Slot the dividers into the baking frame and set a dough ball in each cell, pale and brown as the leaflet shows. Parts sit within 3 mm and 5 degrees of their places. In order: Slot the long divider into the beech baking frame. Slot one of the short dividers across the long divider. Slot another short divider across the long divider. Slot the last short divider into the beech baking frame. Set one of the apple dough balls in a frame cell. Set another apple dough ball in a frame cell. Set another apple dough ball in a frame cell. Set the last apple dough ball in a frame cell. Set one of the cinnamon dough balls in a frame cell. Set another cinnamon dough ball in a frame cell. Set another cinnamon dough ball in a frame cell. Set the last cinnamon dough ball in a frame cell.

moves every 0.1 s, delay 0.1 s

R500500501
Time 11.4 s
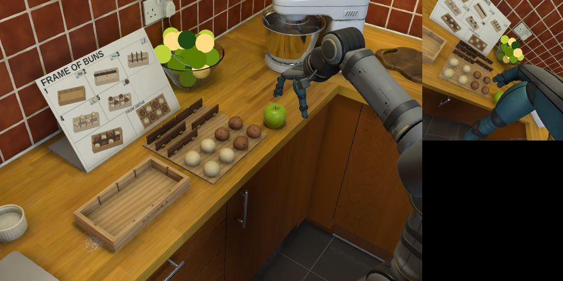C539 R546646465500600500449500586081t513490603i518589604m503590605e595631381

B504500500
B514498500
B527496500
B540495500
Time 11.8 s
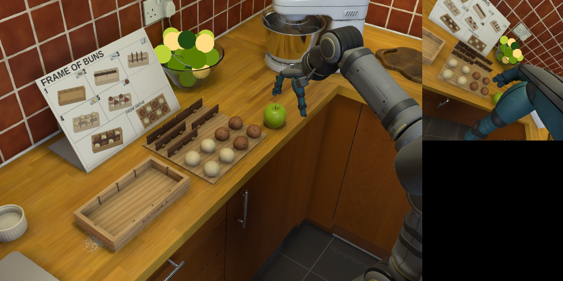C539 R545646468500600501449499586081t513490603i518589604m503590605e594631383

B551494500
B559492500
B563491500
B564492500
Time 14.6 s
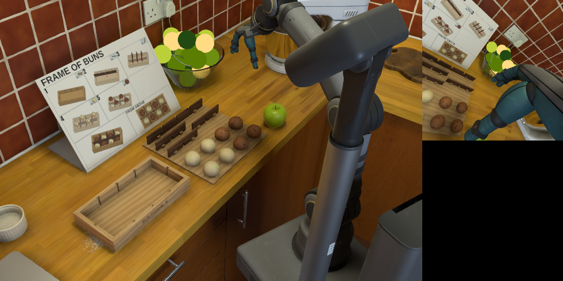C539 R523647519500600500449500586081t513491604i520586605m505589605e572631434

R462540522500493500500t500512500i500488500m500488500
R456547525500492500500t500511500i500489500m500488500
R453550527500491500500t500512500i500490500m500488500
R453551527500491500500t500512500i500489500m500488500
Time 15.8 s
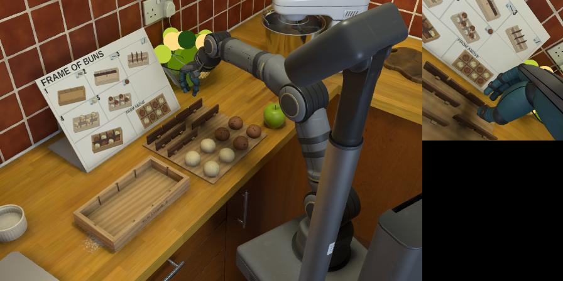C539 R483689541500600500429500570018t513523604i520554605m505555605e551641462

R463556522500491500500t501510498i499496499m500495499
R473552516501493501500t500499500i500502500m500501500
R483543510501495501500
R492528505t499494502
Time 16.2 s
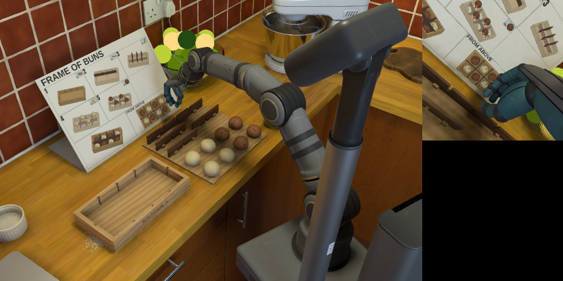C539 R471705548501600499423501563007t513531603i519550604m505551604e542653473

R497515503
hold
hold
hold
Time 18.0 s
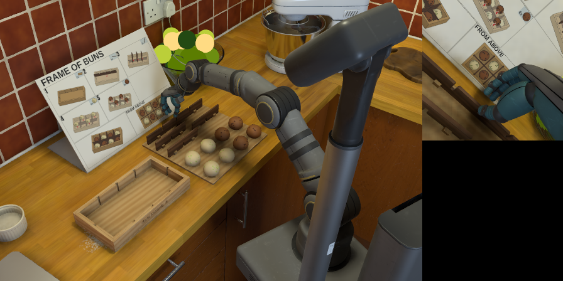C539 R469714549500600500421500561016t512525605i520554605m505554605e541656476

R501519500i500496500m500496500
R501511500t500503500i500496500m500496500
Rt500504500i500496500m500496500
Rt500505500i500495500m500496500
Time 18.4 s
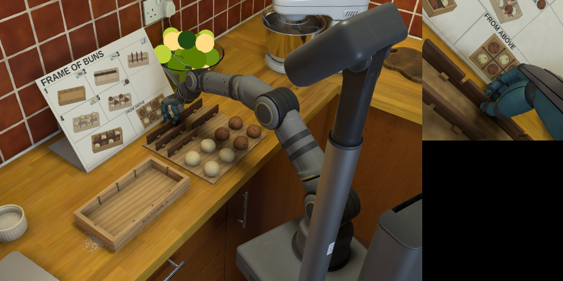C539 R469721549500600500421500561006t513531605i520549605m505549605e541658476

Rt500501500i500495500m500495500
Rt500502499i500499500m500499500
Rt501507497i499498498m500498498
R500497500t501509497
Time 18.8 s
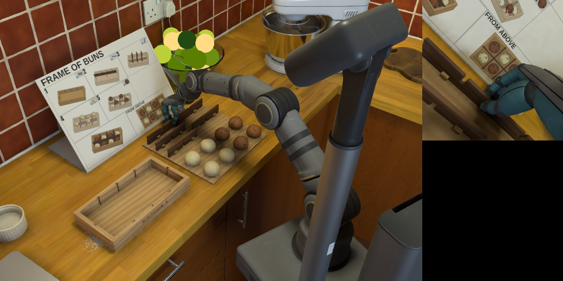C539 R469721549500600500421500561002t512531605i520546606m505546606e541658476

R500493500t501509498i499497499m500497499
R500487500
R501483500t501507498i499496499m499496499
R500473496
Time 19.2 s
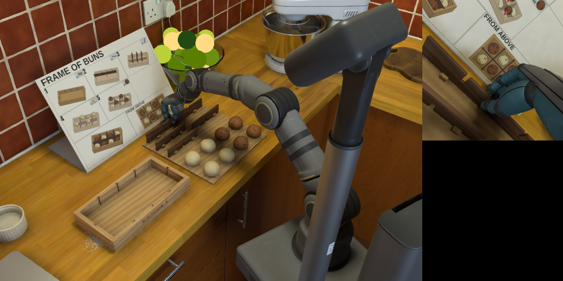C539 R469720549500600500421500561001t513533605i520547606m506547606e541657476

R498465490
R494466476
R491474463
R488485452
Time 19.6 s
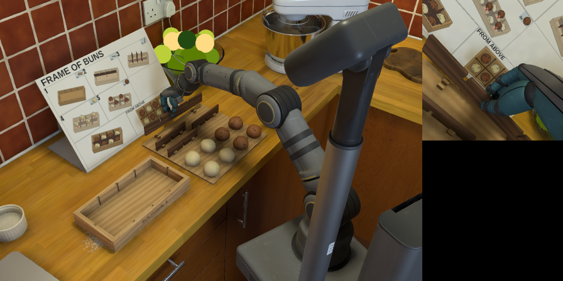C539 R468711546500600500421500562001t513533605i520547605m505547606e541654473

R486492446
R486497444
R486499443
R486499443
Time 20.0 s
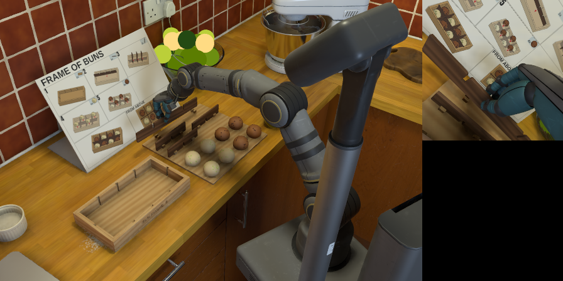C539 R464708531499600500421499562001t513533605i520547605m505547606e542646464

R486499443
R486499443
R486500443
R486499443
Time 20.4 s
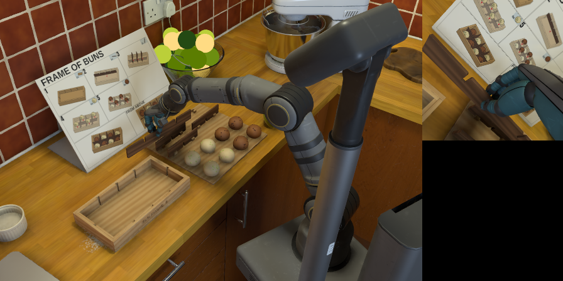C539 R459708513499600500421499562001t513533605i520547605m505547606e543641454

R485499443
R485499443
R485499443
R486500443
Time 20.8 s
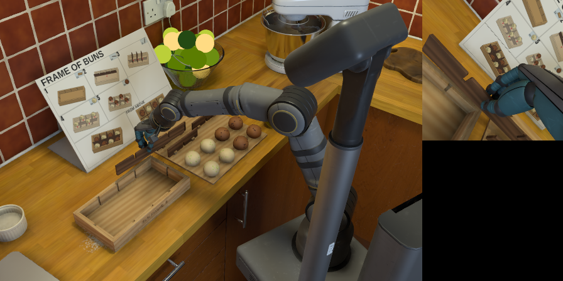C539 R455707495499600500421499561001t513533605i520547605m505547606e544638446

R486499443
R486500444
R486500446
R489500455
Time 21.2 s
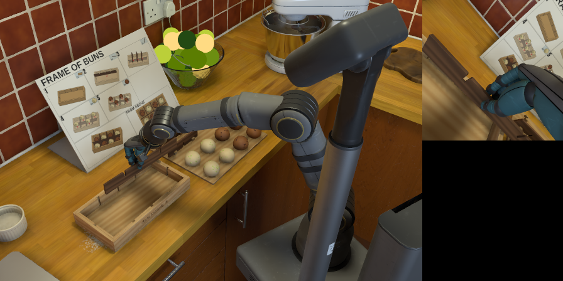C539 R450708478499600500421499562001t513533605i520547605m505547606e544637440

R491500465
R494500475t500507498m500496498
R496501482
R497502486
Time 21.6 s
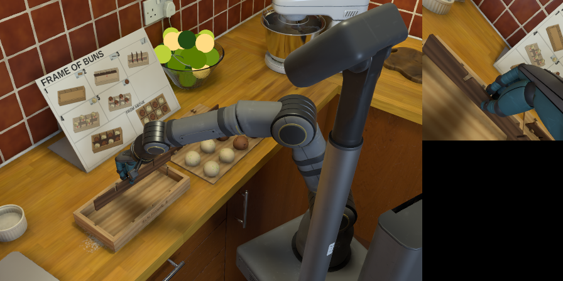C539 R447708465500600500421500562001t513533605i520547605m505547606e543637436

R498503489
R499503492
hold
R500501499
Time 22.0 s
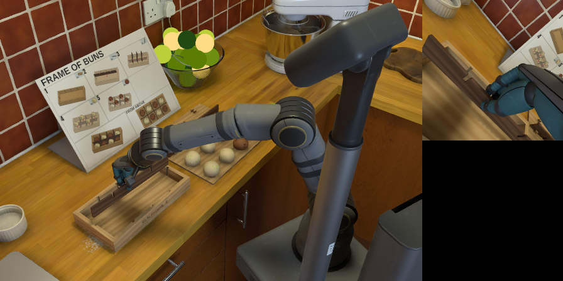C539 R446709461500600500421500561001t512533605i520547605m505547606e543638435

hold
hold
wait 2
R501501500501499500500
R501504499501499501500
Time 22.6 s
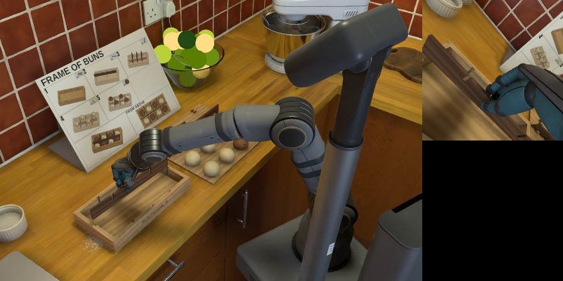C539 R446709460500600500421500561001t512533605i520547605m505547606e542638435

R501506499502499501500
R501507499
R501507500
R501507501
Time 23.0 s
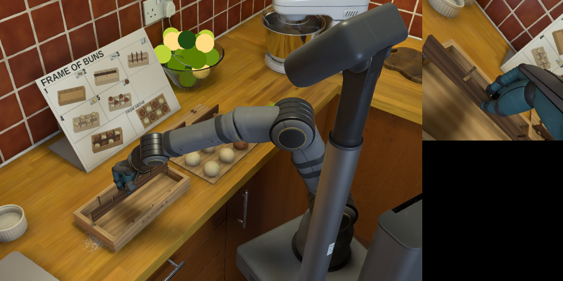C539 R446711460499600502421498561001t512533605i520547605m505547606e542638435

R501507502
R502505503
R503503503
R503502503
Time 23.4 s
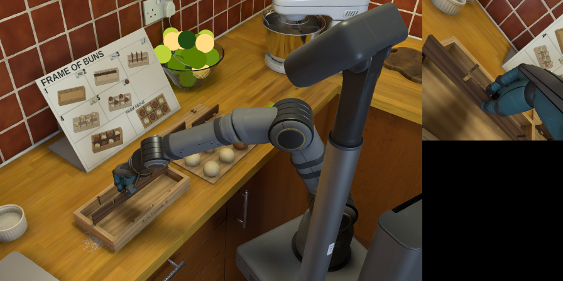C539 R446713460499600502420498561001t512533605i520547605m505547606e542638434

R502501502
R501502501501500499500
R500503501
R500505500503500498500
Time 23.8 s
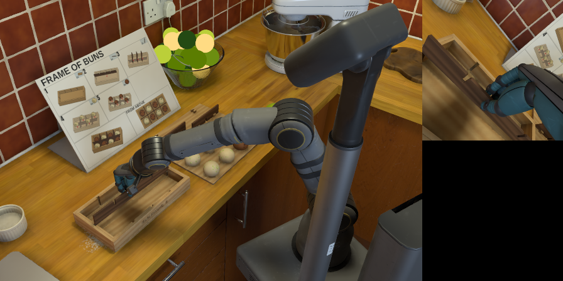C539 R446714460499600503420498561001t512533605i520547605m505547606e542638434

R499506500503500498500
R499507499504500497500
R499506499503500497500
R500504500
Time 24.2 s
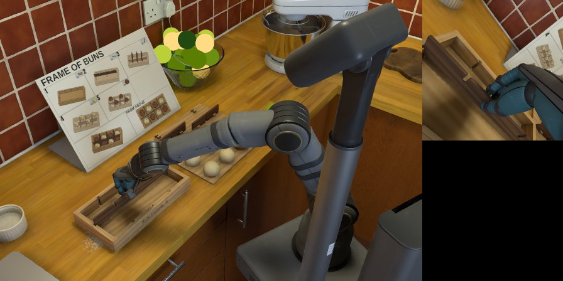C539 R446716460502600506420498561001t512533605i520547605m505547606e540639434

hold
R501500501501500500500
Ri500497499m500495497
hold
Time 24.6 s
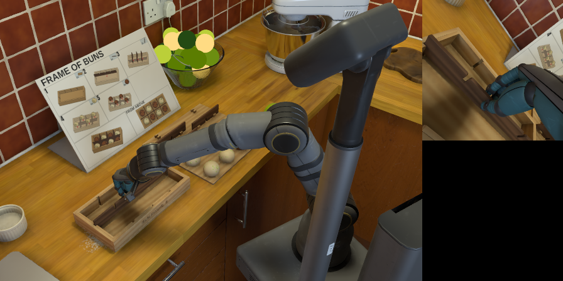C539 R446717460503600507420498561001t512533605i520547605m505547605e539640433

hold
R500500500
R500501500499500500500
R501504501497500502500
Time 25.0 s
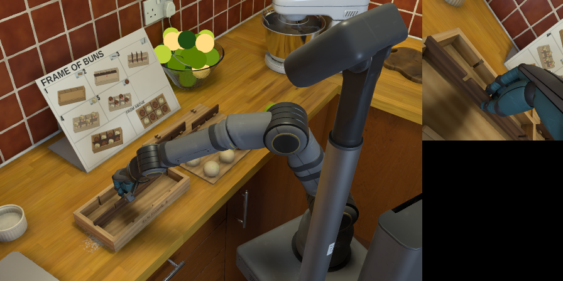C539 R446717460503600508420498561001t512533605i520547605m505546605e539640433

R502506502495500504500
R502505502495500504500
R502504503
R501505502500500499500
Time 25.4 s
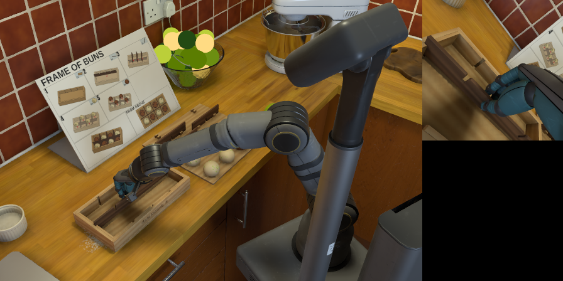C539 R446718460500600504420498561001t512533605i520547605m505546605e539639434

R501508500503500497500
R500509500
R500508500501500499500t500506498i499498499m500497498
Rt500502500i500499500m500499500
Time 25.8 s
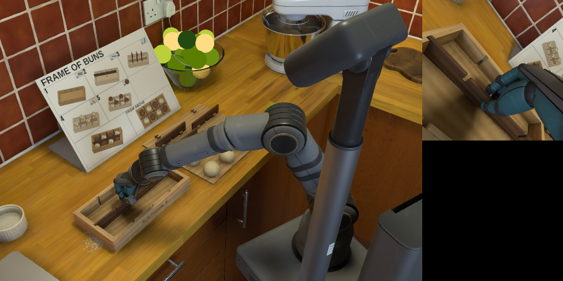C539 R446721460502600505420498561001t512533605i520547605m505546605e538640433

R501502501499500501500t500499500i500501500m500501500
Rt500499500i500501500m500501500
Rt500498500i500502500m500502500
Rt500497500i500503500m500503500
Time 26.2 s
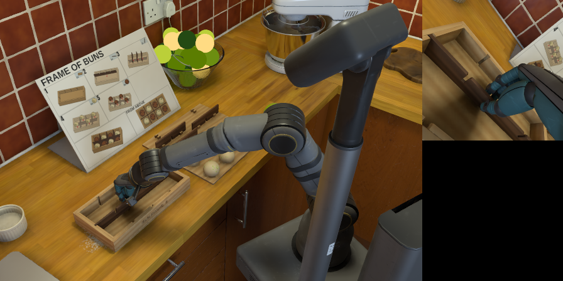C539 R446722460501600505420498561004t512531605i520548605m506548605e538640433

Rt500494500i500506500m500506500
Rt500494500
Rt501495499
Rt501498499
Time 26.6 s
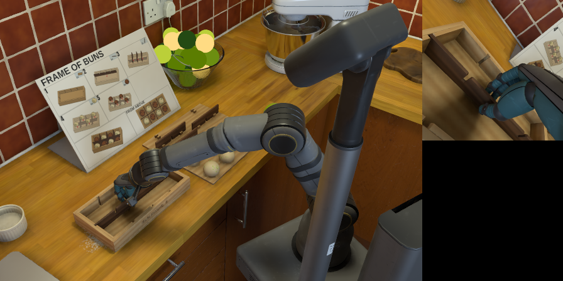C539 R446722460501600505420498561015t512526605i520553605m506553605e538640433

hold
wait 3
R501487501
R502475503
R507463514
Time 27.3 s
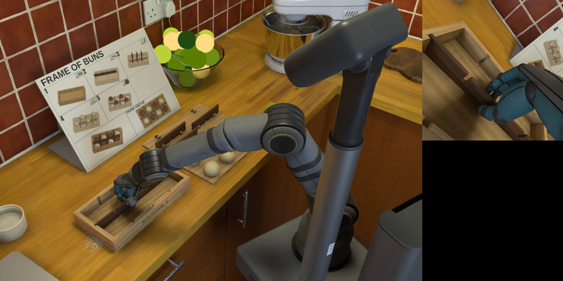C539 R446721460501600505420498561017t513525604i520554605m506554605e538640433

R514461528
R522469543499500500500
R528481555
R531491562498500500500
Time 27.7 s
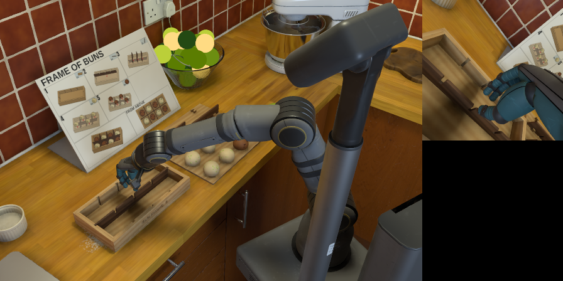C539 R449711466501600504420498561017t513525604i520554605m506554605e544637436

R533497565
R533498566498500501500
R534500566
R533499566499501501500
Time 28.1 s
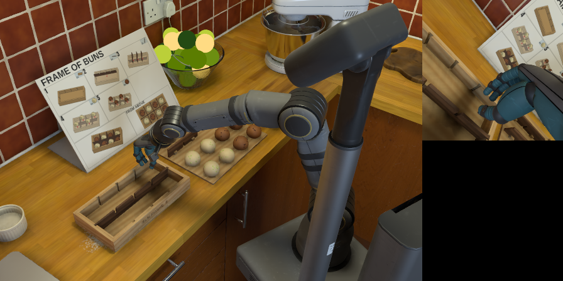C539 R458709485501600503420499560017t513525604i520554605m506554605e549636441

R533500566499501501500
R533500566
R532502563499500500500
R527507552499500500500
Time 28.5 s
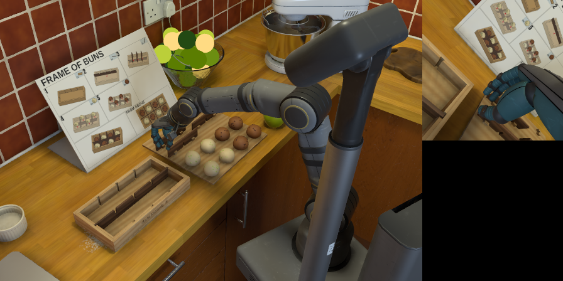C539 R468709505500600501421499561017t513525604i520554605m506554605e551636448

R520510539
R512510523
R507506512
hold
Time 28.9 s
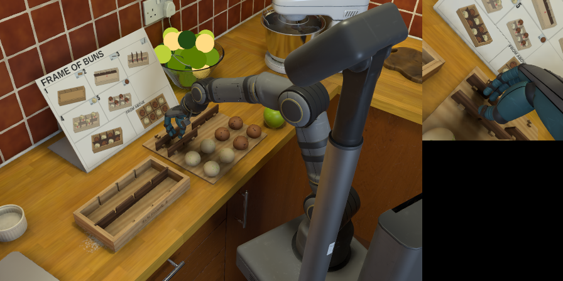C539 R475711519500600500421500561017t513525604i520554605m506554605e551638454

hold
hold
hold
R500510500
R500520500499500500500t500502500i500497500m500497500
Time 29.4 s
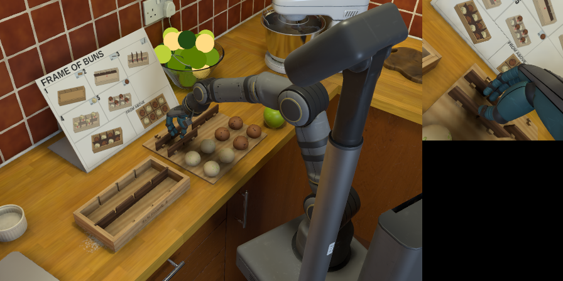C539 R476712520500600500421500561017t513525604i520554605m506554605e551638455

R500528500t500504500i500494500m500495500
R500528500m500495500
R500521500t500504500i500494500m500495500
Rt500503500i500494500m500495500
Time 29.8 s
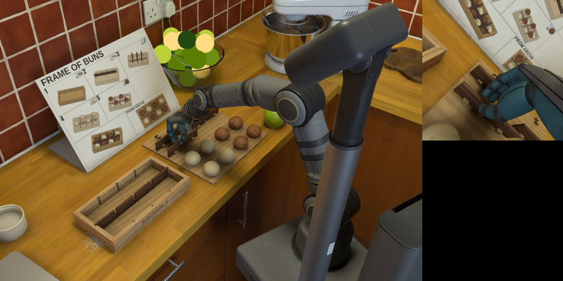C539 R475719520500600499421501561010t513527604i520550606m506550605e549639457

Rt500503500i500494500m500495500
Rt500504500i499495499m500495500
Rt500502500i499497499m500499500
Rt500506498i498496498m499498498
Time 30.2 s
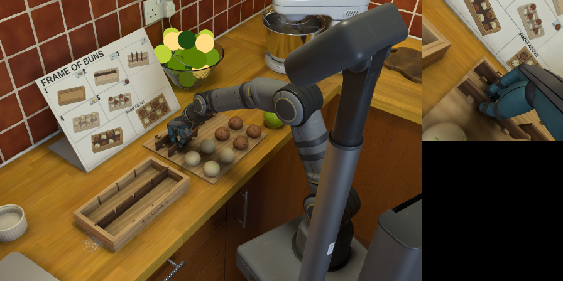C539 R475721520500600500421500561003t513530605i521545606m506545606e549640457

R501499501
R501494501t501508497i499494498m500496498
R501487501m500496499
R500475499t501507498
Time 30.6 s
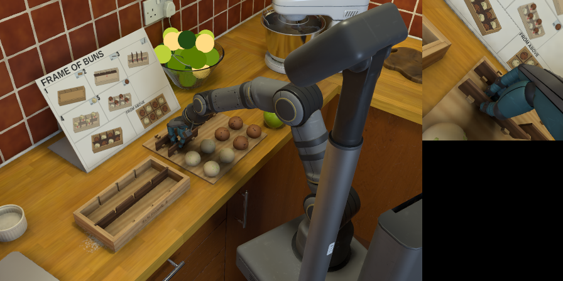C539 R475721520500600499421501561001t513531604i520544606m505545605e549640457

R499465496500499500500
R494463486500494500500
R489468475500488500500
R485479466500482500500
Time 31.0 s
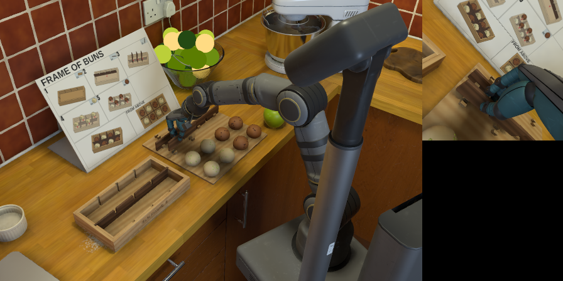C539 R475713519500600500420500560001t513530604i521543606m505544606e551638455

R483489463500478500500
R483495462500476500500
R483498462500475500500
R483499461500474501500
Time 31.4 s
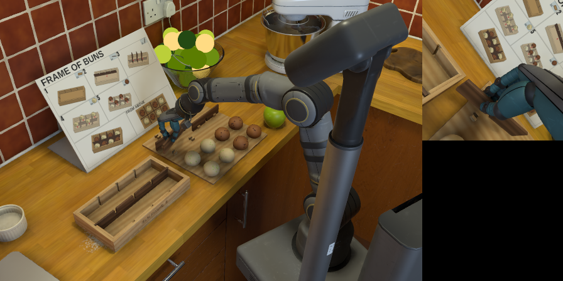C539 R470708508500600500410500543001t513530604i521543606m505544606e553637452

R483499461499474501500
R483499461499474501500
R482499462499474500500
R482500461500474500500
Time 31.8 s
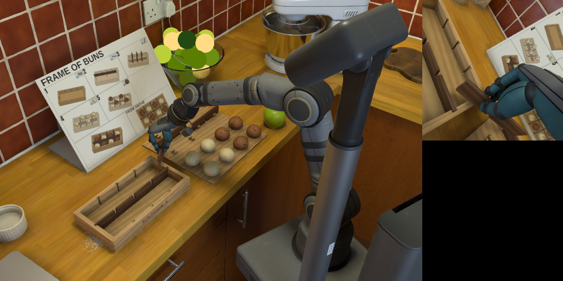C539 R465707496500600500401500517001t513530604i521543606m505544606e553637453

R483500461500474500500
R483499461500474501500
R483499462499474500500
R483499462499474500500
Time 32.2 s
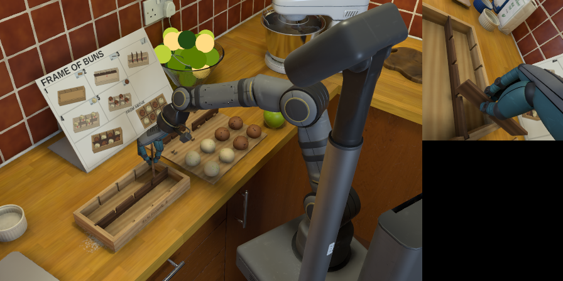C539 R459708483500600500401500489001t513530604i521543606m505544606e551638454

R483499462500475500500
R483499461500474500500e484508503
R483500461500474501500
R482500461499474501500
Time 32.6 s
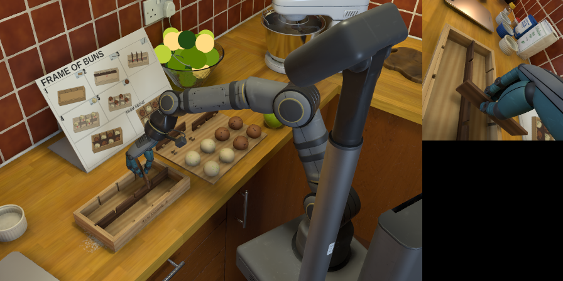C539 R454707472500600500407501462001t513530604i521543606m505544606e547640456

R482500462499474500500
R483500462500475500500
R484500463500475500500
R485502465500478501500
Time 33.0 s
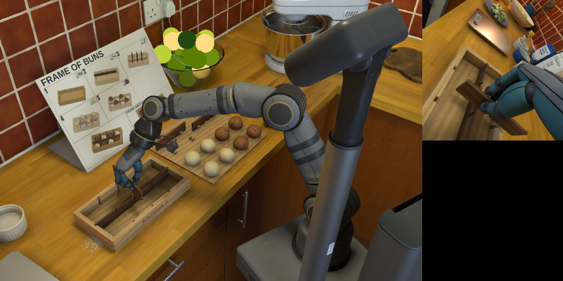C539 R448708459500600500421500438001t513530604i521543606m505544606e541644457

R487503470499482501500
R490506478499487500500
R494507485
R497506492500496500500
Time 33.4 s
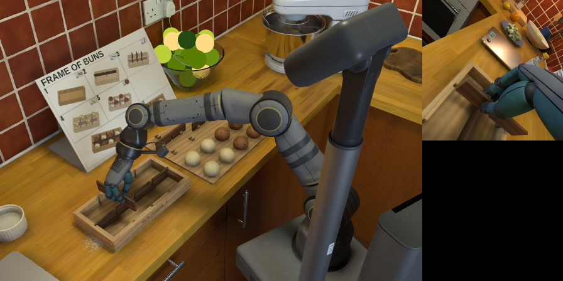C539 R444709449500600500436500423001t513530604i521543606m505545606e534648458

hold
hold
hold
R501499501t502508498i499496499m500496498
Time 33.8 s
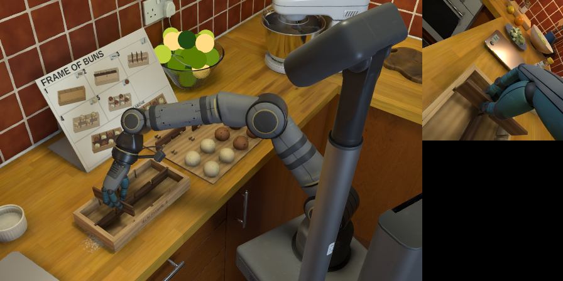C539 R443710447500600500439500421001t513530604i521543606m505545606e533650458

hold
hold
hold
R501499501498502500500
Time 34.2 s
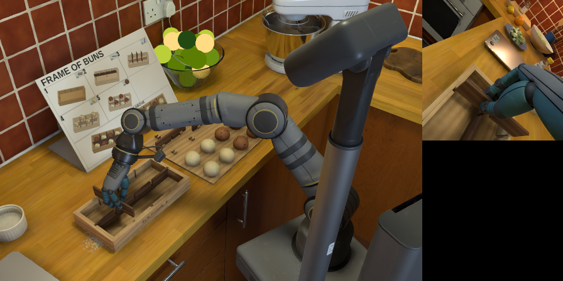C539 R443710447500600500439500421001t513530604i521543606m506544606e533650458

R501500501496506499500
R502501501494507499500
R501504500495506499500
R501506500
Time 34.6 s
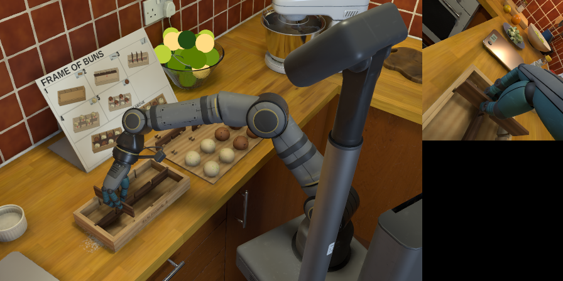C539 R443710447501600497436498424001t513530605i521543606m506544606e533649458

R501507501
R500505502
R499503503
R499502502
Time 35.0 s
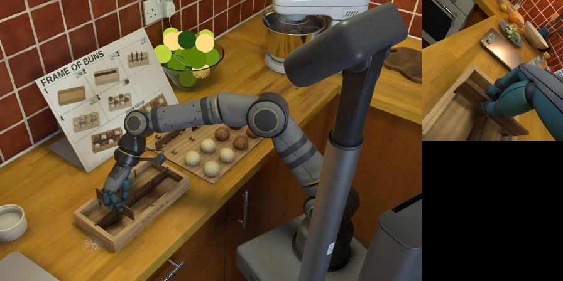C539 R443712447501600494433496425001t513530605i521543606m506544606e533650459

R500502501501500501500
R501503500502500502500
R501503500503500503500
R502504500503500504500
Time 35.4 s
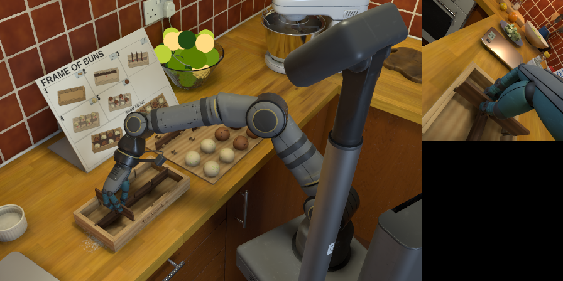C539 R443713447500600495433497425001t513530605i521543606m506544606e533650459

R502504500
R503503500502500503500
R502502500
hold
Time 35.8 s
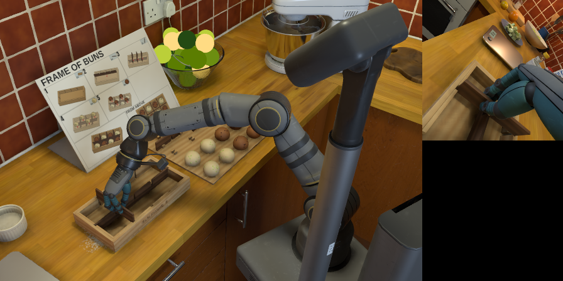C539 R443715447497600498434496425001t513530605i521543606m506544606e534649459

hold
hold
R501499500501500500500
R501496499505500502500
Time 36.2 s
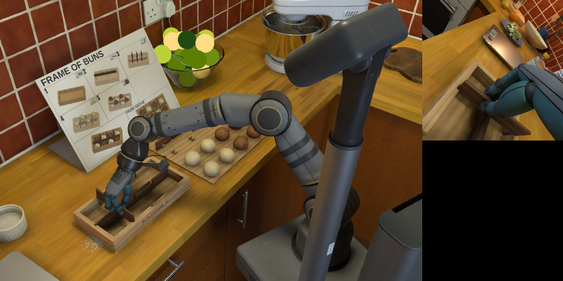C539 R443715447496600498434496425001t513530605i521543606m506544605e535648459

R501494499508500503500
R502495498
R502497499504500501500
R502499500501500499500
